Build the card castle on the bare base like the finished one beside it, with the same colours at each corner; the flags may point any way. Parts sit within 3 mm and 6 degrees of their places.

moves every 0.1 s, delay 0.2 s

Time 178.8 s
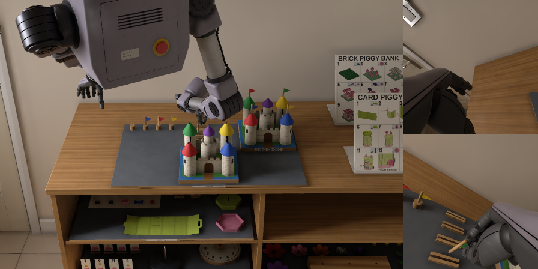C532 R492792743500600500527500596000t515541624i521553625m505551625r488542556l472539551e510719645 L387773755500600500549500413096t515512623i526395624m505394625r484394622l460398603e385678667

hold
hold
hold
R504487496500501500500
R509473491500502500500
R519464482501505499500
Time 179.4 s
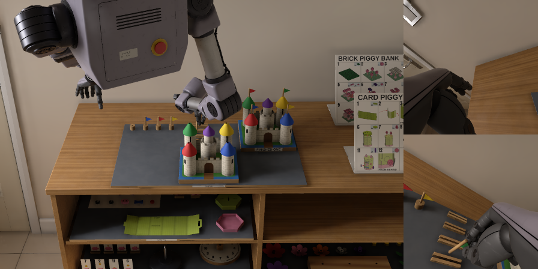C532 R491792743500600500527500596000t515541624i521553625m505551625r488542556l472539551e509719645 L386773755500600500549500413096t515512623i526395624m505394625r484394622l460398603e384678667

R527461473501507498500
R532462466501509498500
R535464464502510498500
R537467463502510498500
R535473465501509497500
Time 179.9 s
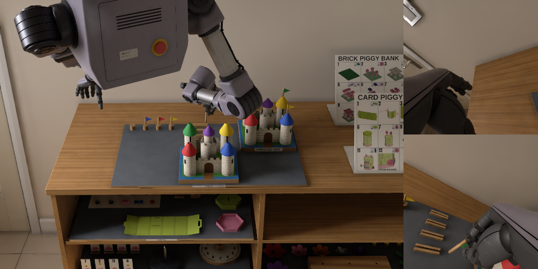C532 R502773731502600501537498593000t515541624i521553625m505551625r488542556l472539551e526711634 L386773755500600500549500413096t515512623i526395624m505394625r484394622l460398603e384678667

R529485471500508498500
R520498480500506499500
R510503489
hold
R500501500500500499500
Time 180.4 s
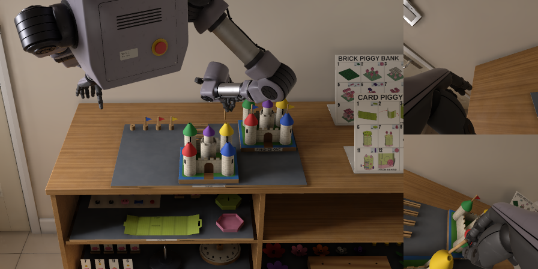C532 R518762715505600503551494586000t515541624i521553625m505551625r488542556l472539551e548693627 L386773755500600500549500413096t515512623i526395624m505394625r484394622l460398603e384678667

R500500501
hold
hold
R500503499
R499505499499500499500t501512496m500493496r500501500l500501499
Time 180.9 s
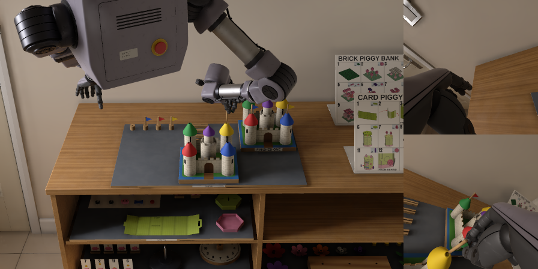C532 R519763714506600503551494586000t515541624i521553625m505551625r488542556l472539551e547692626 L386773755500600500549500413096t515512623i526395624m505394625r484394622l460398603e384678667

R499506499
R500506500
R501506500
R500506500
R500506500
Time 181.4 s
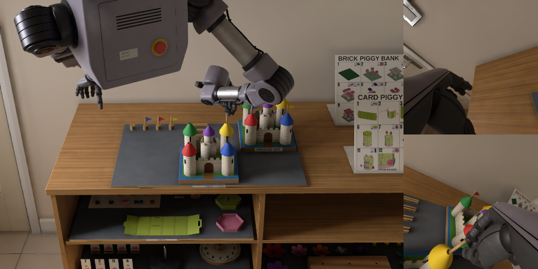C532 R519766713507600502551494586000t515540624i521553625m505551625r488543556l472540550e545695625 L386773755500600500549500413096t515512623i526395624m505394625r484394622l460398603e384678667

R500505500
R500505500
R500506500
R500506500
R500506500
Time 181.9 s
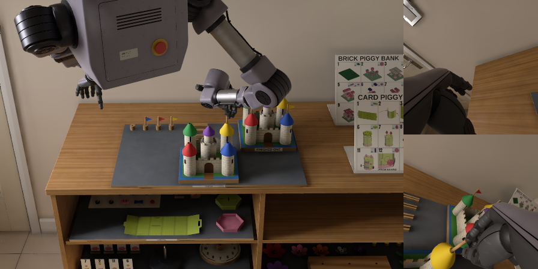C532 R518768713507600502551494586000t515540624i521553625m505551625r488543556l472540550e543696624 L386773755500600500549500413096t515512623i526395624m505394625r484394622l460398603e384678667

hold
hold
hold
Rt501511496i500494497m500495497
R500499500t500505499i500497499m500498499
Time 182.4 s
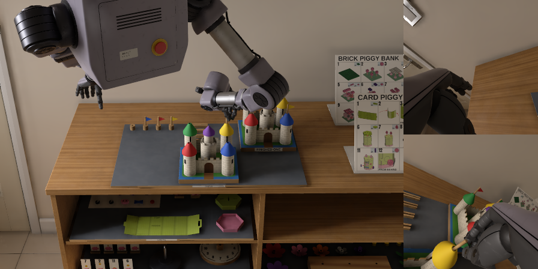C532 R518771713507600502551494586000t515540624i521553625m505551625r488543556l472540550e541698623 L386773755500600500549500413096t515512623i526395624m505394625r484394622l460398603e384678667

Rt500499500i500501500m500501500
hold
Rt500499500i500501500
Rt500499500i500501500m500501500
Rt500498500i500502500m500502500
Rt500494500i501506500m500507500r500499502l500499502
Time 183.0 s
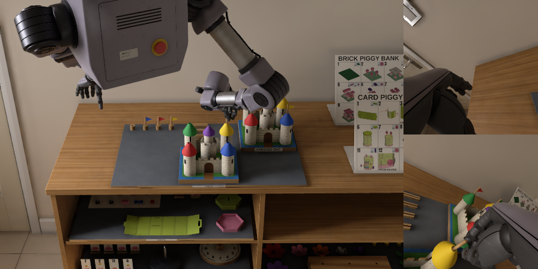C532 R518770713507600502551494586000t515538624i521555625m505553625r488543556l472540550e541698623 L386773755500600500549500413096t515512623i526395624m505394625r484394622l460398603e384678667

Rm500507500r500499505l501498505
Rm500506500r500499505l501497506
Ri500502500r500499505l500498505
Rr500499505l500500504
Rr500499504
